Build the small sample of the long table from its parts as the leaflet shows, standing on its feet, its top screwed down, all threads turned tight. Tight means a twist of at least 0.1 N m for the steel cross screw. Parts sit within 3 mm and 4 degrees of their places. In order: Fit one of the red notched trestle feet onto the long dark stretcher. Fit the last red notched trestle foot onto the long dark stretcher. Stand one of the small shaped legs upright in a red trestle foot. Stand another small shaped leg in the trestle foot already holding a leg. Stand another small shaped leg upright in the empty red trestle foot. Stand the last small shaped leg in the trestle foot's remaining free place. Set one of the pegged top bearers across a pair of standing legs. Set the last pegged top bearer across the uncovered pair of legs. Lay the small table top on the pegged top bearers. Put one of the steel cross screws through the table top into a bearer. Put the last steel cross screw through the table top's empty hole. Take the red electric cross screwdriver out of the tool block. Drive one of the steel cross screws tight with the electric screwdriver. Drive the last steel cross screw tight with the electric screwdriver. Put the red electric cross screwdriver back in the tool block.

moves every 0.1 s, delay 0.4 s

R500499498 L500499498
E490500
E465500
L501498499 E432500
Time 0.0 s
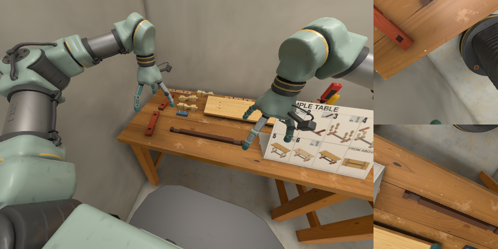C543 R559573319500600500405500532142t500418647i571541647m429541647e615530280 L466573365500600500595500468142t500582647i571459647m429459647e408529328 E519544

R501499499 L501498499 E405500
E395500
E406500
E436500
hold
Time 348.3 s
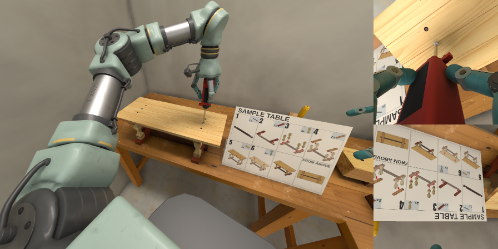C540 R614555302481592535417466544142t500418647i571541646m429541647e626505211 L520560367502600500409502541041t500521645i517476644m467489646e454518346 E532540

hold
L498504501500502500500t501485494i474529479m545502480
L498504501500501500500
L498502501500498500500t501485493i474530479
L498500500499496501500
L498498500500494500500t501484493i475530480m545502480
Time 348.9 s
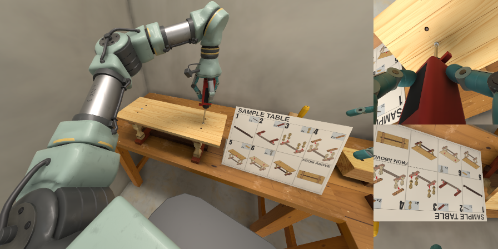C540 R614555302481592535417466544142t500418647i571541646m429541647e626505211 L520560367502600499408502540041t500522645i517477644m467489646e454518346 E532540

L498497500500492500500
L498496500500490500500t500483492i475529480m544502480
L498496499500488500500
L498496499500486500500t500482492i475528481
L498496498500485500500
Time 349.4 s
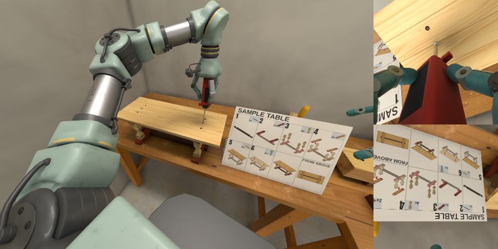C540 R614555302481592535417466544142t500418647i571541646m429541647e626505210 L520560367501600499405501531041t500522645i520480645m469487646e454518346 E532540

L498496498500485499500i471526479m540506480
L498496498500485499500
L498496498500485499500i468522480m536508481
L498495498501486500500
L499495498501489500500t501481491i465518480m533511482
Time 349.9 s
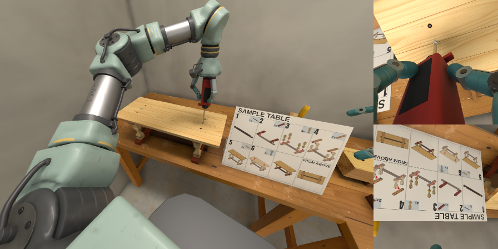C540 R614555301481592535417466544142t500418647i571541646m429541647e626505210 L520559367501600499401501512040t500523646i526485646m475483646e454518345 E532540

L499494498501493500500
Lt501481491i463514480m529513483
hold
L499497498500499500500t501481491i462512481m528515483
Lt501481491i461511481
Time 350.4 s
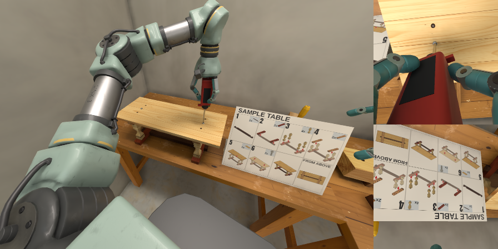C540 R614555301481592535417466544142t500418647i571541646m429541647e626505209 L520559367501600500400501493040t500523646i531489646m480479645e454519346 E532540

Lt501481491m527516484
Lt502481491i461511480
L498491499t502481491i461511480
L496478499t502481491i461511480m527516484
L484471502500498500500t502482491i461511480
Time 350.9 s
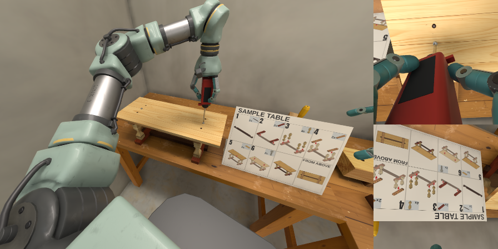C540 R614555301481592535417466544142t500418647i571541646m429541647e626505210 L520558367501600500400501492040t500523646i530488646m479481645e454518346 E532540

L465475505500495500500t502482491i460512478
L447483509500493500500t502482491i460513477
L434490512499492499500t502482491
L429494514499491499500t502483492i462514479
L427496514499490500500t502483492m531514483
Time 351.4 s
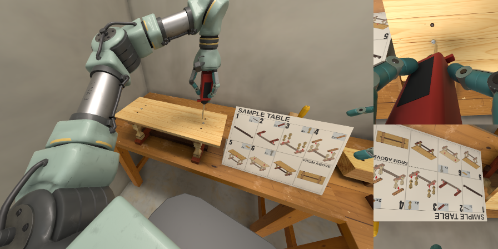C540 R614555301481592535417466544142t500418647i571541646m429541647e625505210 L513551368501600500401501489040t500523645i527484646m476482646e451514344 E532540

L428496513499490500500t502483492m532514483
L428495512499490501500t502483492i463515479
L429495512499490500500t502483492
L428495512499490500500t502483492
L428496513499491500500t502483492
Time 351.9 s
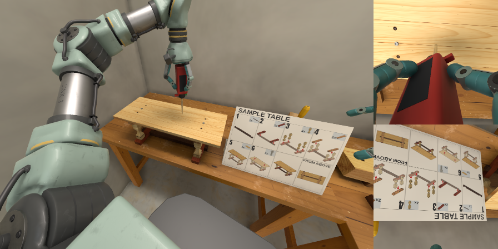C540 R614555301481592535417466544142t500418647i571541646m429541647e626505210 L486550374502600499403502476040t500523645i526483646m475483646e430515340 E532540

L428496513499491501500t502483492
L432496512500491501500t502483492
L439496510500492501500t502483492
L451496508500493501500t502483492
L464496505500495501500t502483492
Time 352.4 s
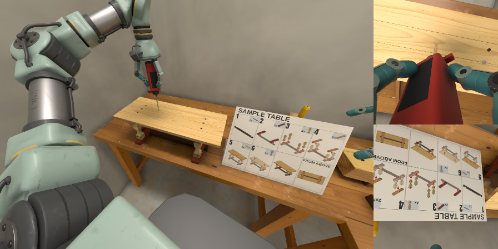C540 R614555302481592535417466544142t500418647i571541646m429541647e626505210 L460549379503600498407502464040t500523645i526483646m475483646e413517333 E532540

L478496503t502483492m532513483
L489497500t502483492
L496497499500499500500t502483492i463514479
Lt502483492
Lt502483492
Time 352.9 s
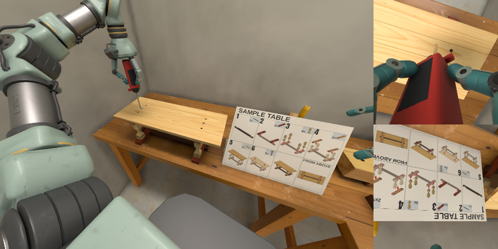C540 R614555302481592535417466544142t500418647i571541646m429541647e626505210 L441548383503600498410501456040t500523645i526483646m475483646e406517328 E532540

Lt502483492
Lt502483492
Lt502484492m533513482
L502497497t502484492
L502496497t502484492
L502496497t502484492
Lt502484493
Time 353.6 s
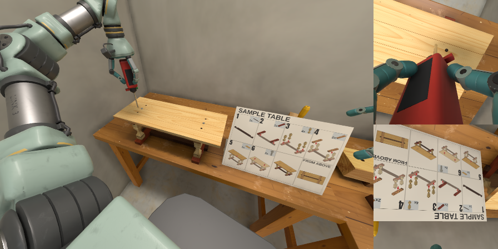C540 R614555302481592535417466544142t500418647i571541646m429541647e626505210 L439548383503600497411501455040t500523645i526483646m475483646e406517328 E532540

Lt502484493
Lt502484493
Lt502484492
Lt502484492
Lt502484492m533512482 B502500496
Lt502484493 B506499488
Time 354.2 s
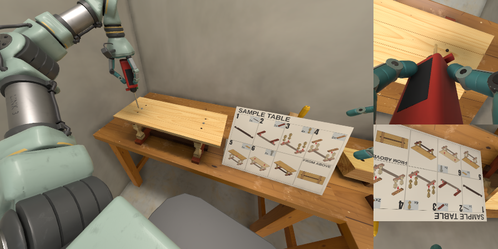C540 R614555302481592535417466544142t500418647i571541646m429541647e626505210 L440548383503600497411501455040t500523645i526483646m475483646e406517328 E532540

Lt502484493 B510499478
Lt502484493i463513480 B515498469
Lt502484493 B519498461
Lt502484493 B523497454
Lt502484493 B526496446
Lt502484493 B529495439
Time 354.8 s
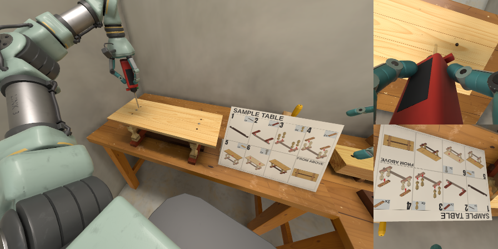C540 R615554302481592535417466545142t500418647i571541646m429541647e627505211 L440548383503600498411501455040t500522645i526483646m475483646e407517329 E532540

Lt502484493i463514479m534512482 B532495433
Lt502485493 B534495428
Lt502485493i463513480 B536494424
Lt502485493 B538493421
Lt502485493 B539493418
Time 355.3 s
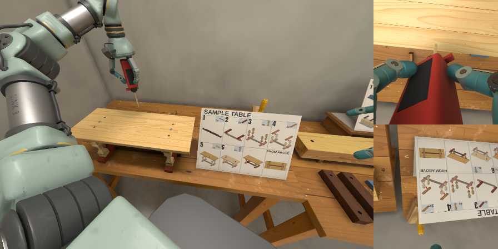C540 R615555302481592535417466545142t500418647i571541646m429541647e627505210 L440548383503600497411501455040t500522645i526483646m475483646e407517328 E532540

Lt502485493 B540493417
Lt502485493 B540493417
Lt502485493 B539493418
Lt502485493 B538494419
Lt502485493 B537494422
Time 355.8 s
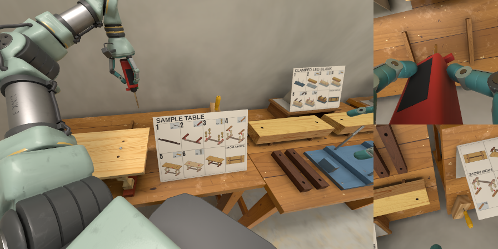C540 R614555301481592535417466545142t500418647i571541646m429541647e626505212 L440548383503600497411501455040t500522645i526483646m475483646e402517323 E532540

Lt502485493 B535494426
Lt502485493 B533495431
Lt502485493 B530495436
Lt502485493 B527496443
Lt502485493 B524497450
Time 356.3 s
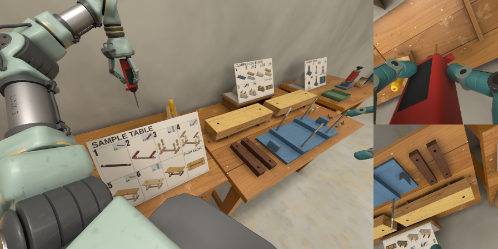C540 R614555301481592535417466544142t500418647i571541646m429541647e626505209 L440548382503600497411501455040t500522645i526483646m475483646e406517327 E532540

Lt502485493 B521497458
Lt502485493 B517498466
Lt502485493 B512499474
Lt502485493 B508499483
Lt502485493 B504499492
